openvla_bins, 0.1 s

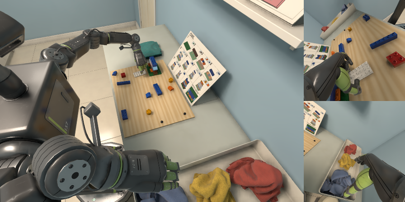R -9 173 377, 3 60 80, 99 -15 7, 96, tips 15 -12 123, 21 106 124, 4 106 125, -13 107 122, -28 104 102. L -90 -227 1146, 4 60 80, -37 -73 57, 32, tips 16 -15 109, 15 -79 110, 6 -44 74, -10 -40 66, -21 -39 60. Base. Camera 820, -3 -60 -80

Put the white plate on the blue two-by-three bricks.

128 128 128 128 128 128 255 128 128 128 128 128 128 128 128 128 128 128 128 128 128 128 129 131 132 130 128 128 85 128 128 128 128 128 128 128 128 128 128 128 128 128 128 128 128 128 128
